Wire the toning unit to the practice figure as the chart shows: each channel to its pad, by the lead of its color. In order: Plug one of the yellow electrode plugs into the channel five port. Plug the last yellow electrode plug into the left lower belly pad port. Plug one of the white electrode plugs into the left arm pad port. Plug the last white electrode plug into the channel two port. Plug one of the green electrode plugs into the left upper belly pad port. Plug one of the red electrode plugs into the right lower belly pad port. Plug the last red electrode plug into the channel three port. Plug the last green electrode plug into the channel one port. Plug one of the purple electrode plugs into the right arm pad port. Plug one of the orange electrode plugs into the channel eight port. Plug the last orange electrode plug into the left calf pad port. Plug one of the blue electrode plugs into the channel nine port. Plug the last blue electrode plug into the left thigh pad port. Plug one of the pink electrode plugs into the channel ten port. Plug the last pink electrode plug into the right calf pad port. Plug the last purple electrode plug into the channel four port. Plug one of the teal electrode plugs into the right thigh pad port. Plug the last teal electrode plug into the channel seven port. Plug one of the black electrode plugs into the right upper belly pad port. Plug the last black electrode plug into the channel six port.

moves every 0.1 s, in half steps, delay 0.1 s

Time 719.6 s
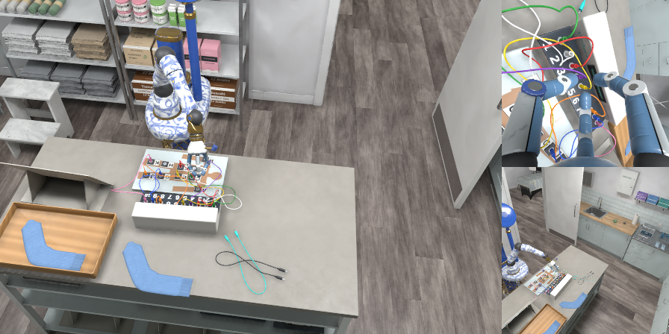C550 R450896571510576436413475457024t500480647i518510647m482510647e406817675

R548492500518554446500
R552492500518552450500
R536496501511536467500
R514498501
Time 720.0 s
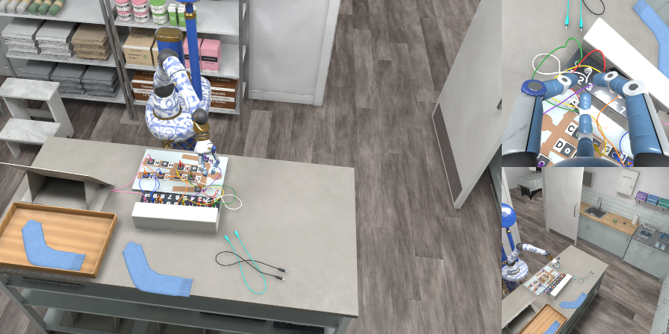C550 R461894571515579441401515494024t500480647i518510647m482510647e410819673

hold
hold
R500500500500500500500
hold
R498500500
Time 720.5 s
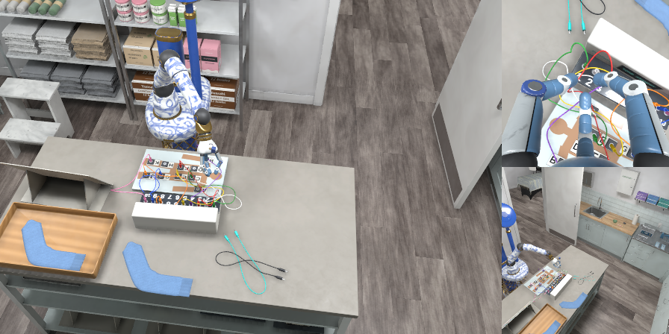C550 R462894571516579441402518497024t500480647i518510647m482510647e411819673

hold
R498498500 B500501500
R496498500
R496500500 B500502500
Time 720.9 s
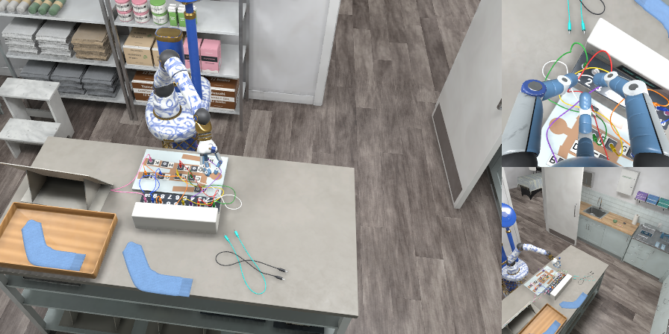C550 R462894571516579441402518497024t500480647i518510647m482510647e410819673

R494500501 B500503500
R494500501 B500503500
R492500501 B500503500
R490498501 B500504500
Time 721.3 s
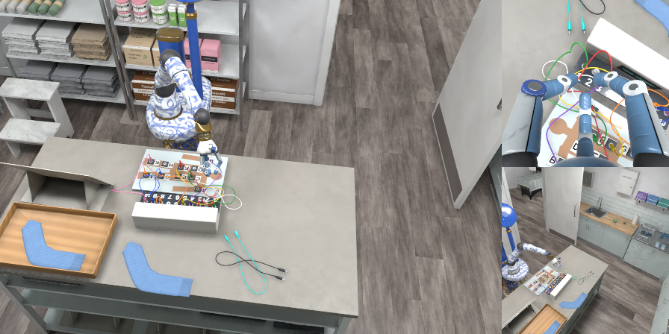C550 R461894571516579441402518497024t500480647i518510647m482510647e411819673

R492498501 B500505500
R492500501 B500505500
R488500501 B501506500
R486500503 B501506500
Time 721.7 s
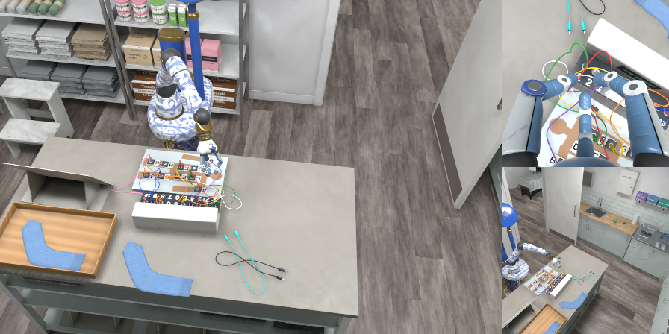C550 R462894571516579441402518497024t500480647i518510647m482510647e412818673

R488500501 B500506500
R486498503 B500507500
R484498503 B500508500
R484500501 B500508500
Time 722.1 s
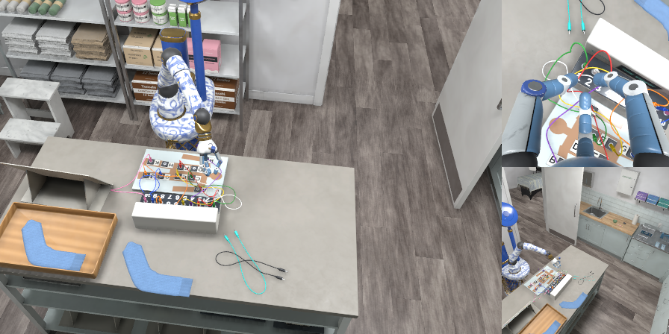C550 R462894571516579441402518497024t500480647i518510647m482510647e414817674

R484500501 B500508500
R482500502 B501509500
R482500502 B501510500
R482500502 B500510500
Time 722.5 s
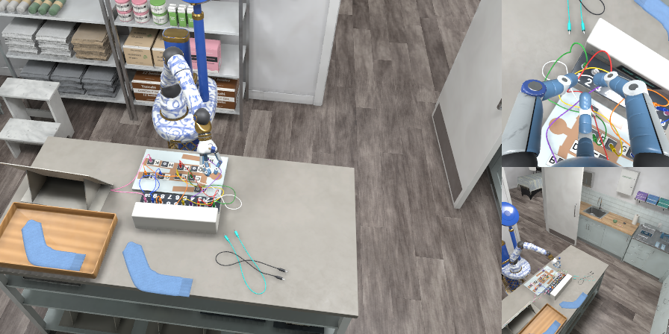C550 R462894571516579441402518497024t500480647i518510647m482510647e416816675

R480498504 B500510499
R478498504 B500510499
R478500502 B500511500
R476500502 B501512500
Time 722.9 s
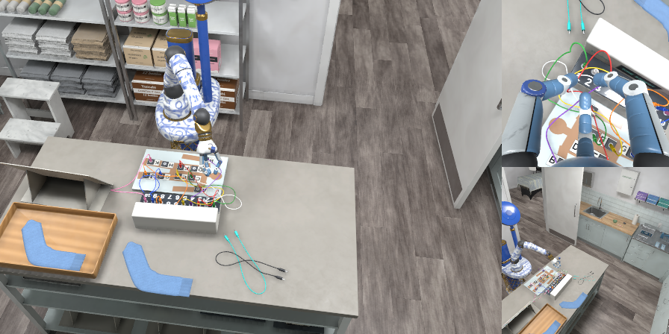C550 R461894571516579441402518497024t500480647i518510647m482510647e418815676

R476500502 B501512500
R474500502 B500512500
R476498504 B500512500
R474498504 B501513500
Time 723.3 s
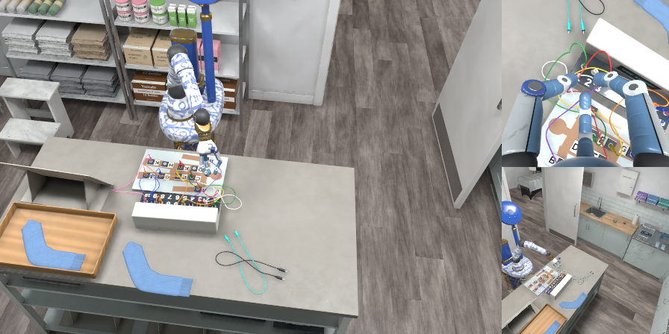C550 R461894571516579441402518497024t500480647i518510647m482510647e421814676

R474500502 B501513500
R474500502 B500514500
R472500504 B500514500
R472500502 B501514500
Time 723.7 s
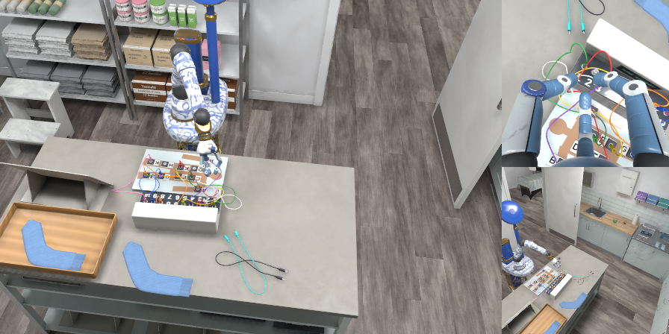C550 R462894571516579441402518497024t500480647i518510647m482510647e424813677

R470500503 B501514500
R470500505 B500515500
R470498505 B500515500
R470498503 B501515500
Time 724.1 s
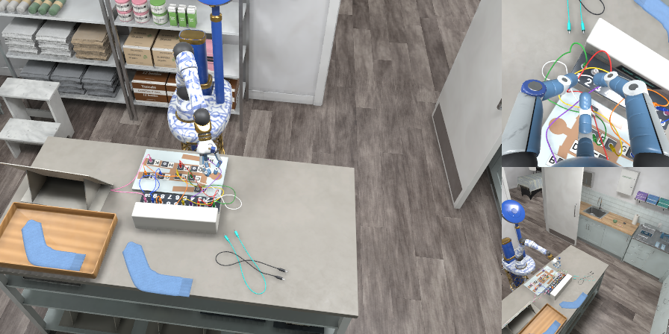C550 R462894571516579441402517497024t500480647i518510647m482510647e428812678

R468500503 B501516500
R468500503 B500516499
R470498505 B500516500
R468500505 B501516500
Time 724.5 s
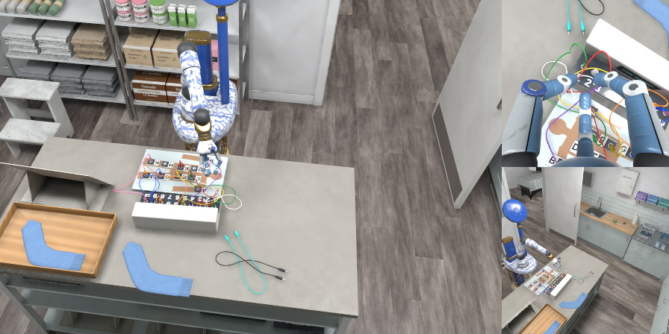C550 R461894571516579441402518497024t500480647i518510647m482510647e432811679

R468500503 B501516500
R466498503 B500517500
R466498505 B500517500
R468500505 B501517500
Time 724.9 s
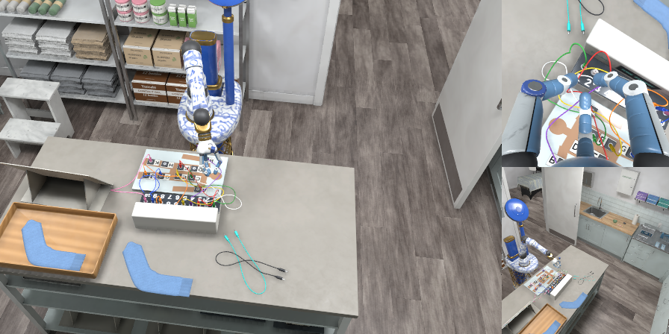C550 R462894571516579441402517497024t500480647i518510647m482510647e437811680

R466502503 B501517500
R466500503 B501517499
R466498505 B500517500
R464500503 B500517500
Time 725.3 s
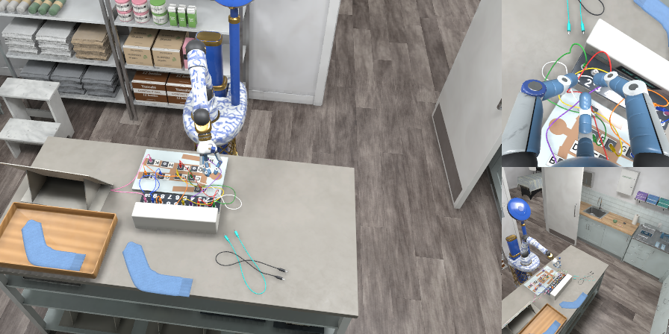C550 R462894571516579441402517497024t500480647i518510647m482510647e442810681

R464500505 B501517500
R464500503 B501517500
R466498503 B501517500
R466498505 B501517500
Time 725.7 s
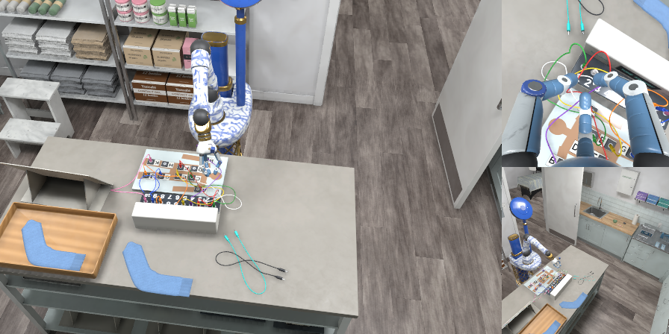C550 R461894571516579441402517498024t500480647i518510647m482510647e447810681

R466500505 B500518500
R466500503500500498500 B500518499
R466500505 B501517499
R464500503500500500500 B501517500
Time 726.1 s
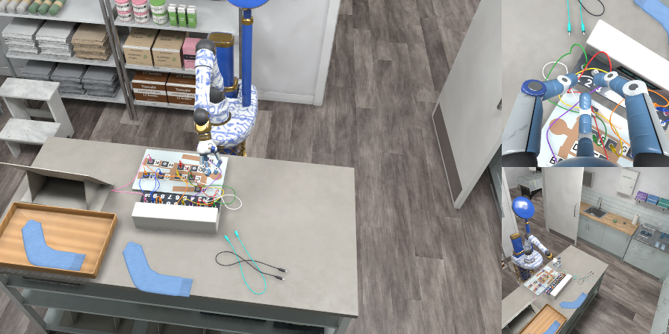C550 R461894571516579441402518498024t500480647i518510647m482510647e453810681

R466500503 B500517500
R468498505 B500517500
R466500505 B501517500
R466500503 B501517500
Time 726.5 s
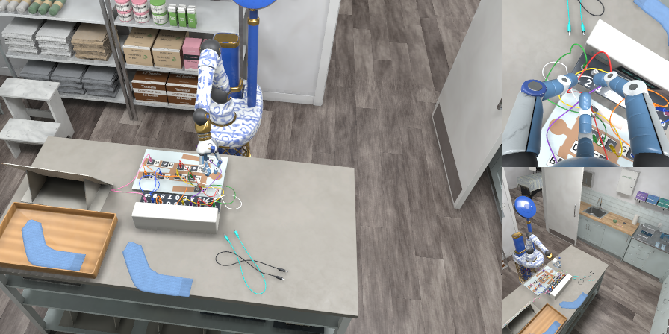C550 R461894571516579441402518497024t500480647i518510647m482510647e459810680

R466500505 B501517500
R466500505e484502503 B500516500
R468500503 B500516500
R466498505 B501516500
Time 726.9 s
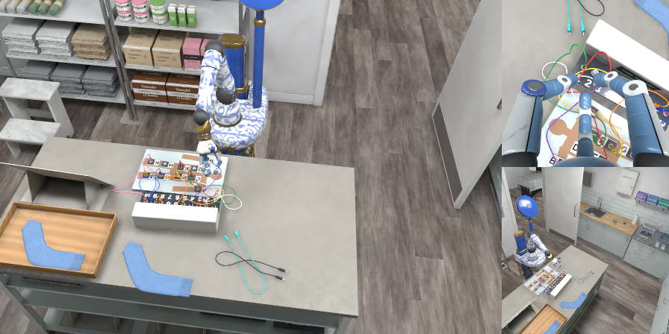C550 R461894571516579441402518497024t500480647i518510647m482510647e463810680

R470500503 B501516500
R468500503 B500516500
R470498505 B500516500
R470500505 B501515500
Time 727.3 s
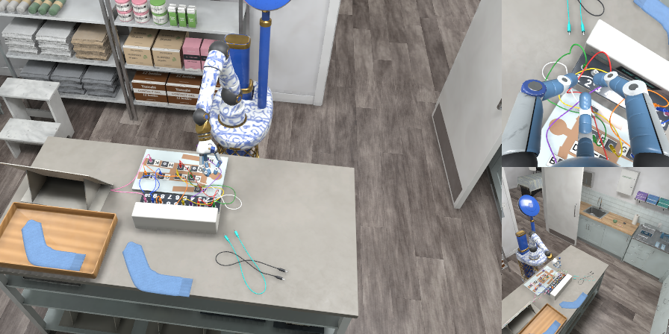C550 R462894571516579441402518497024t500480647i518510647m482510647e469810679

R470500503 B501515499
R470500503 B501515499
R472500505498500500500 B500515500
R472500503 B500514500
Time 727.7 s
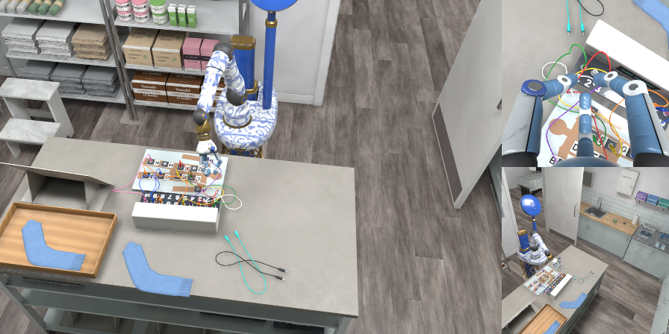C550 R462894571516579441402518497024t500480647i518510647m482510647e473811678

R472498505 B501514500
R472500503 B501513500
R474500502 B500513500
R472500505 B500513500
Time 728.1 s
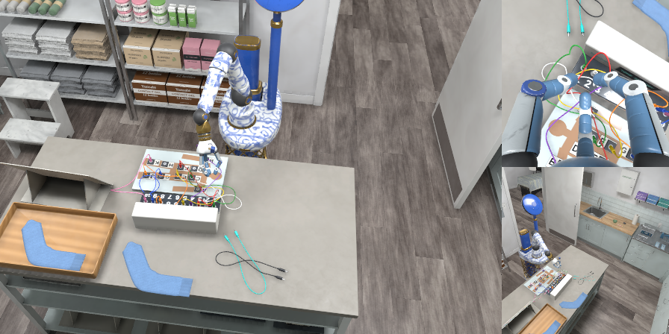C550 R461894571516579441402518497024t500480647i518510647m482510647e477811677

R476500504 B500513500
R476500502 B501512500
R476498502 B501512500
R478500502 B500512500
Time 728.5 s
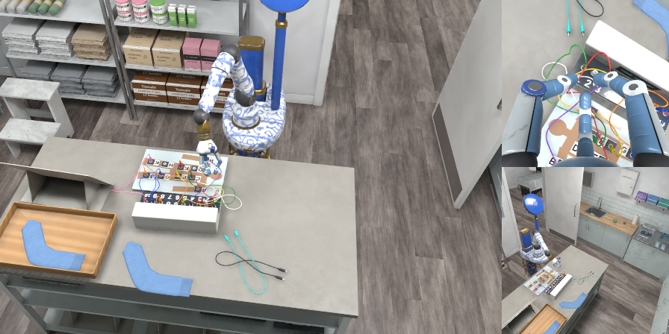C550 R461894571516579441402518497024t500480647i518510647m482510647e481812676

R480500504 B500511500
R478500504 B500510500
R478500502 B501510500
R482498502 B501510500
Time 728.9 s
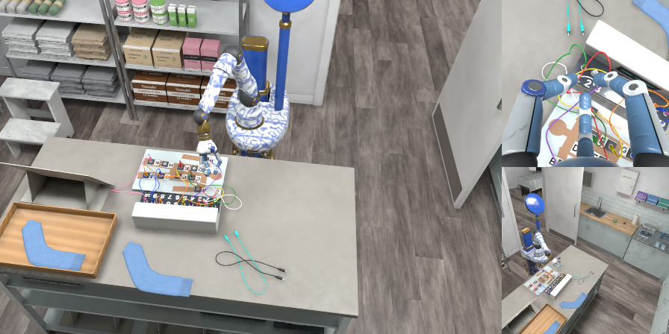C550 R462894571516579441402518497024t500480647i518510647m482510647e484812675

R482500500 B500509500
R480500502 B500509500
R482500504 B500509500
R486500501 B500508500
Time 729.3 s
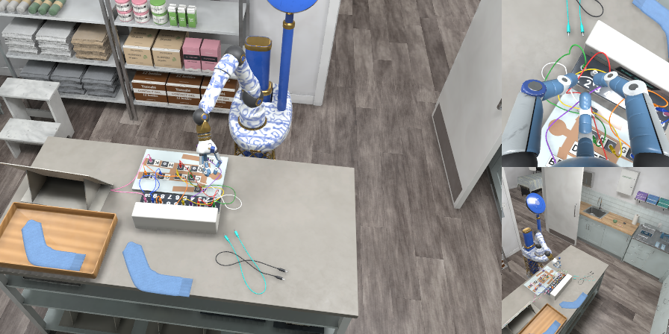C550 R462894571516579441402518498024t500480647i518510647m482510647e486813674

R486498503 B500507500
R486500501 B501507499
R488500501 B501507499
R488500501 B500506500
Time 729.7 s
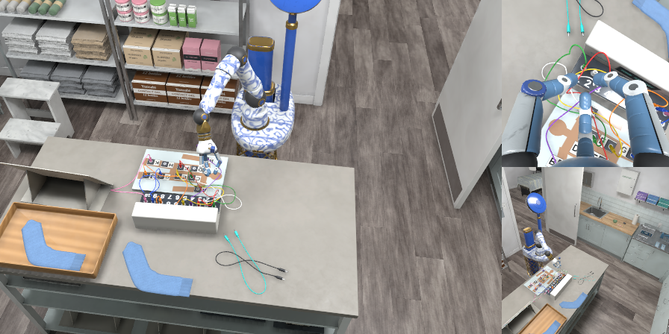C550 R462894571516579441402518498024t500480647i518510647m482510647e488813673

R488500503 B500505500
R490500501 B500505500
R492500499 B500505500
R492498503 B500504500
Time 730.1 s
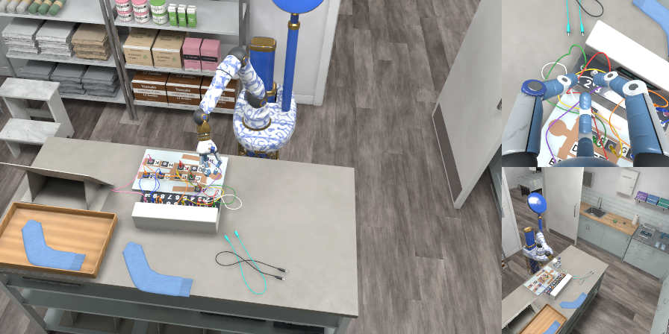C550 R462894571516579441402518498024t500480647i518510647m482510647e489814673

R492500503 B500503500
R494500501 B500503500
R494500501 B500503500
hold
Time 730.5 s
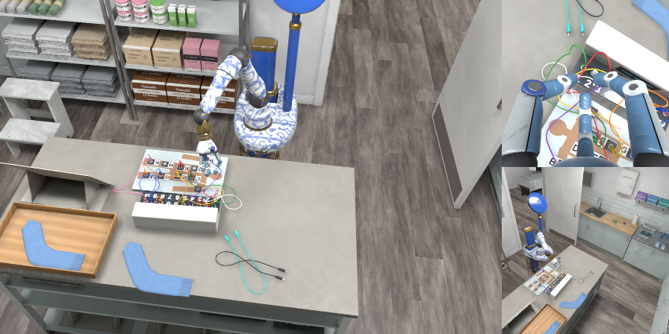C550 R462894571516579441402518498024t500480647i518510647m482510647e490814672

B500501500
R498500500
hold
hold
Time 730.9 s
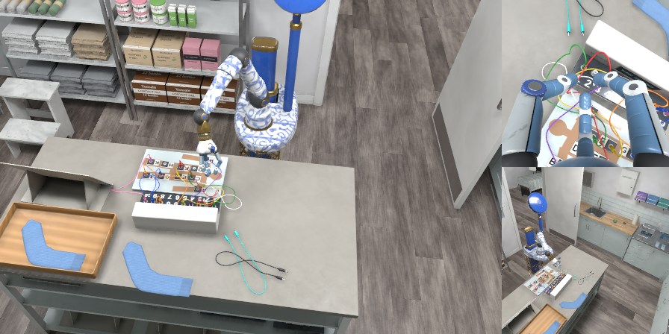C550 R462894571516579441402518498024t500480647i518510647m482510647e490814672

R524510472507512489500
R551522443514526479500
R563530426522540472500
R569530421527550465500
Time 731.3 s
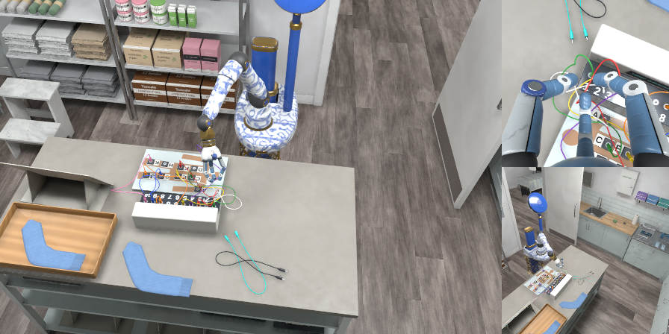C550 R470899561517582446407531518024t500480647i518510647m482510647e491817663

R571530419529554465500
R567532422529556467500
R565540424529558469500
R563552426527556471500
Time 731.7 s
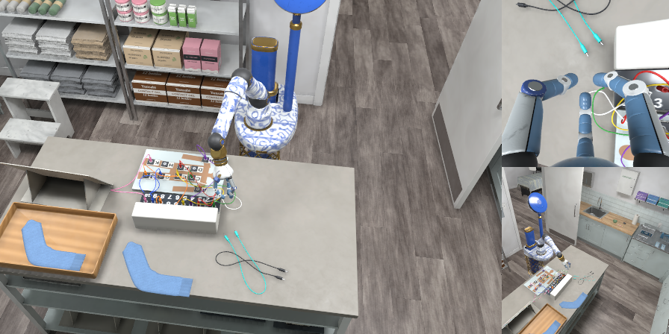C550 R485906543519589458434543562024t500480647i518510647m482510647e496827644

R553570439520546480500
R538582458515532487500
R520574478507518493500
R507560491
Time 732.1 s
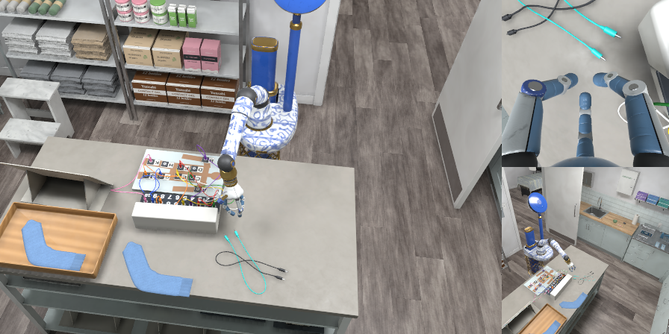C550 R494923533519592465458540581024t500480647i518510647m482510647e500840630

R500532500
hold
R500500502
R500500500
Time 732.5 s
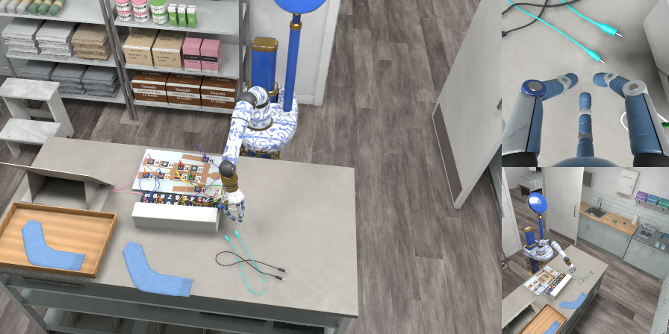C550 R494927533519591464458540581024t500480647i518510647m482510647e500841629

R500504496
R494524478
R490548461500502498500
R492556459
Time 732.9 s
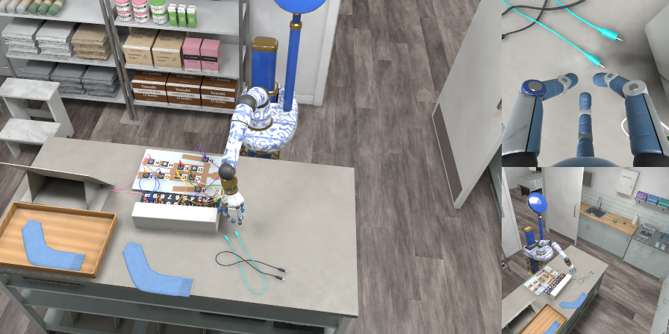C550 R493933529519591464459540582024t500480647i518510647m482510647e499847625

R493552470498502500500
R497544486
R497536494
R500526498
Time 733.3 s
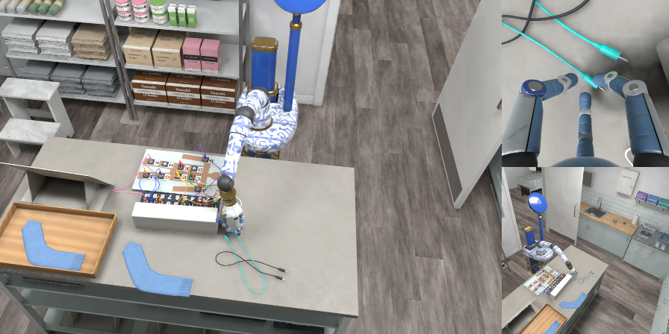C550 R492943524519591464459541582024t500480647i518510647m482510647e498856620

R500520500
hold
hold
R502506500
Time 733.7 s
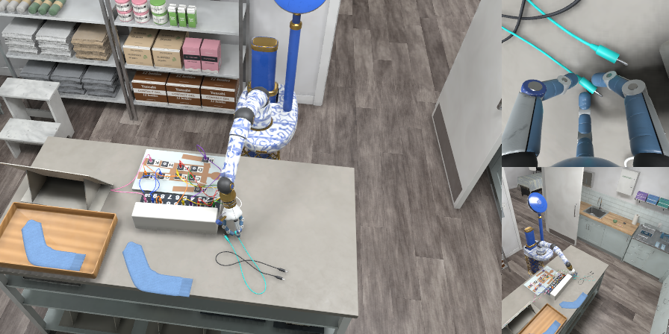C550 R492945524519591463459541581023t500480647i517508646m483509646e498857620

hold
Rt500503500i498501501m502500501
R502508500t500505500i496499501m504499501
R502512500t500505500
R500514500t500505500i496499501m504499501
R500514500t500501500i496500501m504500501
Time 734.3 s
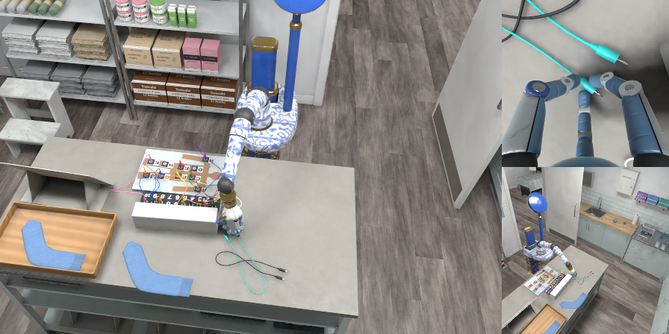C550 R492945524519591463459541581013t500484647i513505646m487505646e498857620

R502514500i500502501m500502501
Rt500507497i494499497m507499497
R502516498m506500497
Rt500508497m507500498
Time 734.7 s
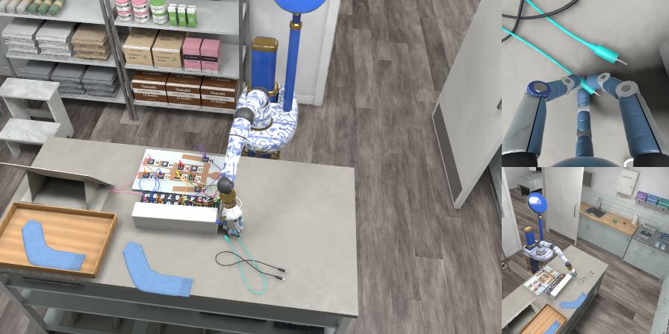C550 R492945524519591463459542581010t500485647i511504645m488504646e498857620

Rm506499498
hold
hold
R502512500
R502502500
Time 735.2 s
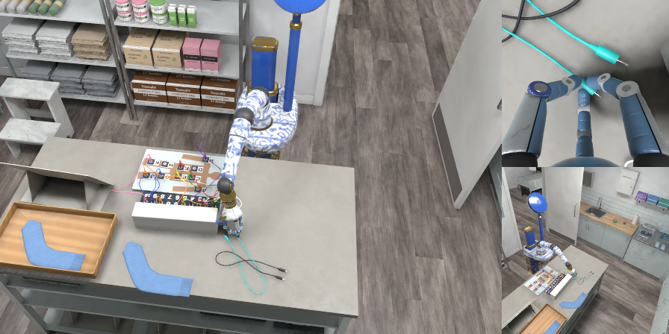C550 R492945524519591462459542581010t500485647i511504645m489504645e498857620

R502488500
R500478500i494497497m506498497
R500474502i495498498
R500482502t500502499i494498497m506498497
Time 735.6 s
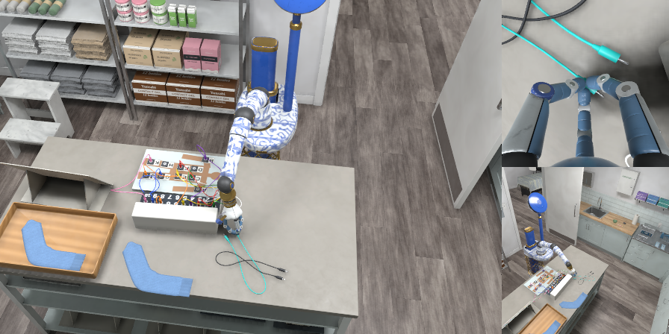C550 R492942524519591463459541581003t500492644i510504645m490503645e498855621

Rt500502499i492498497m507498497
Rt500503499i491497496m508497496
Rt500503498i490497495m509497495
R502498504t500504498m511496495
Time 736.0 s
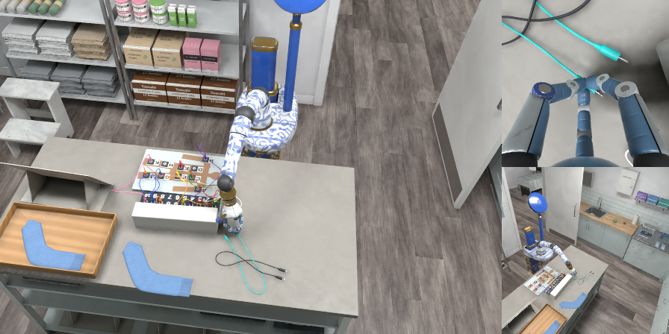C550 R492941524519591463459541582003t500493644i510503645m490503645e499855621

R518492518504498498500i489496494m512496494
R538484537506496497500t500506497i488495493m513495493
R557480557506490495500i486495492m514495492
R571484574505482491500t500506496i485494491m514495491
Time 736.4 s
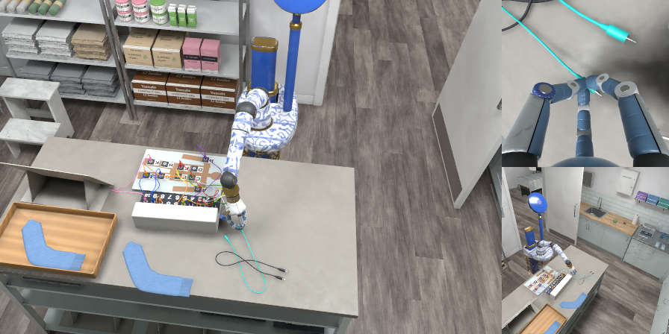C550 R500938532522592467457540581001t500494644i510503645m490502645e501847625

R578490581503476490500t500507496m516494490e494444541
R580496585503472488500i483493490
R578498589501470490500t500508496i482493489m517493489
R577498591499468492500t500508495i481492488m518493488
